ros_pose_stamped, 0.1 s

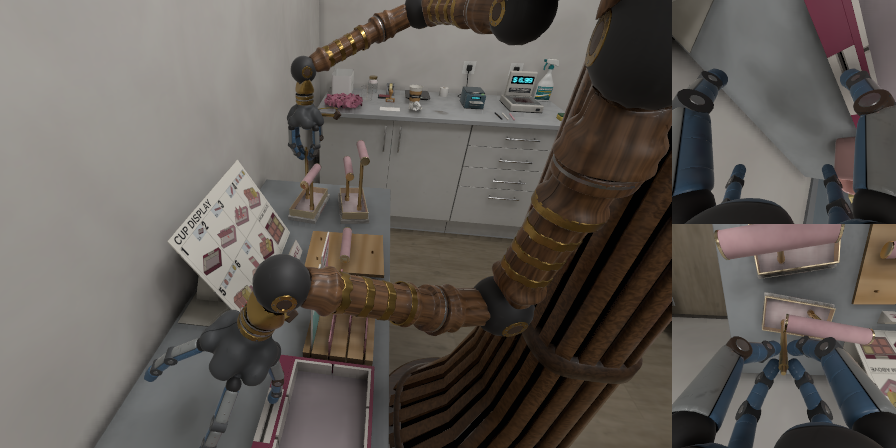R 616 -503 208, 0 0 -100, 67 74 0, 20, tips 0 -20 179, 20 0 179, 0 20 178, -20 0 179. L 604 338 118, 46 8 -88, -86 -22 -47, 195, tips 0 110 179, 110 0 179, 0 -110 179, -110 0 179. Base. Camera 352 667 719, 11 -82 -56, -99 -14 2
right_pose: {position: {x: 0.6159, y: -0.5028, z: 0.2085}, orientation: {x: -0.358, y: -0.934, z: 0.000, w: 0.002}}
right_gripper: {position: 0.0202}
right_thumb: {thumb_x: 0.0000, thumb_y: -0.0200, thumb_z: 0.1791}
right_index: {index_x: 0.0201, index_y: -0.0003, index_z: 0.1788}
right_middle: {middle_x: 0.0003, middle_y: 0.0198, middle_z: 0.1783}
right_ring: {ring_x: -0.0200, ring_y: 0.0002, ring_z: 0.1787}
left_pose: {position: {x: 0.6040, y: 0.3378, z: 0.1177}, orientation: {x: -0.763, y: 0.598, z: -0.161, w: 0.181}}
left_gripper: {position: 0.1954}
left_thumb: {thumb_x: 0.0000, thumb_y: 0.1098, thumb_z: 0.1788}
left_index: {index_x: 0.1098, index_y: 0.0000, index_z: 0.1788}
left_middle: {middle_x: 0.0000, middle_y: -0.1098, middle_z: 0.1788}
left_ring: {ring_x: -0.1098, ring_y: 0.0000, ring_z: 0.1788}
base: {forward: 0.0000, left: 0.0000, turn_left: 0.000}

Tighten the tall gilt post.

right_pose: {position: {x: 0.6151, y: -0.5027, z: 0.2082}, orientation: {x: -0.160, y: -0.987, z: 0.000, w: 0.003}}
right_thumb: {thumb_x: 0.0000, thumb_y: -0.0194, thumb_z: 0.1791}
right_index: {index_x: 0.0201, index_y: -0.0004, index_z: 0.1788}
right_middle: {middle_x: 0.0003, middle_y: 0.0191, middle_z: 0.1787}
right_ring: {ring_x: -0.0195, ring_y: 0.0002, ring_z: 0.1785}
left_pose: {position: {x: 0.6041, y: 0.3380, z: 0.1177}, orientation: {x: -0.763, y: 0.598, z: -0.161, w: 0.182}}
left_middle: {middle_x: 0.0000, middle_y: -0.1099, middle_z: 0.1788}
left_ring: {ring_x: -0.1099, ring_y: 0.0000, ring_z: 0.1788}
base: {forward: 0.0001, left: 0.0001, turn_left: 0.000}
